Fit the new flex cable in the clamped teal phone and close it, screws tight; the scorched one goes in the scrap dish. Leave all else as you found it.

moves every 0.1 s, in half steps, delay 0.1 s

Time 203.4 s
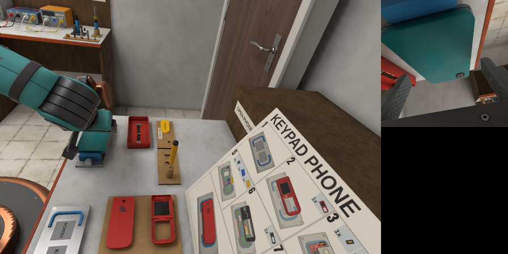C536 R442603375489575566401499484095

R490420448497500500500
R484410429496500498500
R482408413494500500500
R479408405493500498500
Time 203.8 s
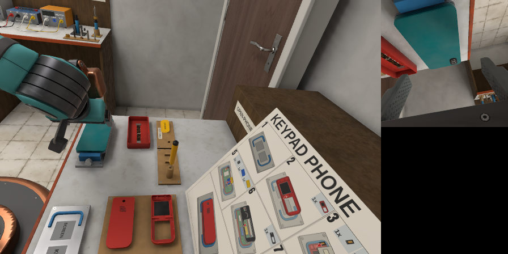C536 R440591367490576565401500485095

R479410405
R479416407493500501500
R482430423494500500500
R486450444
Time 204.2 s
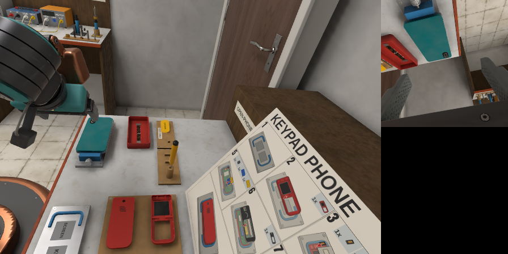C536 R438577352490578562401500485095

R490470467
hold
hold
R499496498498500501500
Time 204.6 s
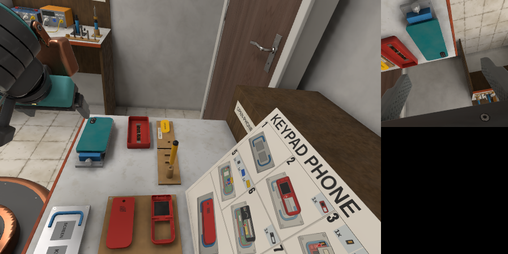C536 R436572346491578561401500485095

hold
hold
hold
hold
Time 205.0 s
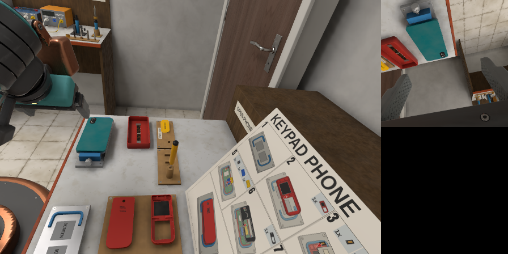C536 R436572346490579561401499485095

hold
hold
hold
hold
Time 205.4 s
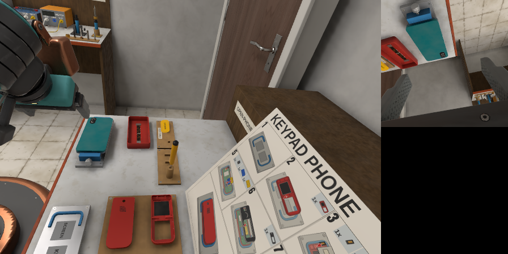C536 R436572346490579561401499485095

hold
hold
hold
hold
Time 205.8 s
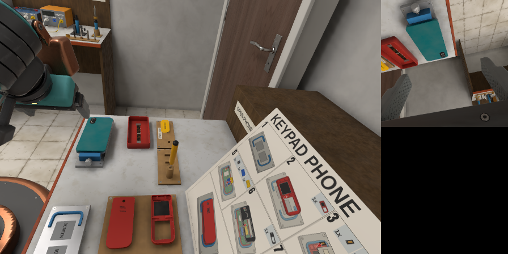C536 R436572346490579561401499485095

done
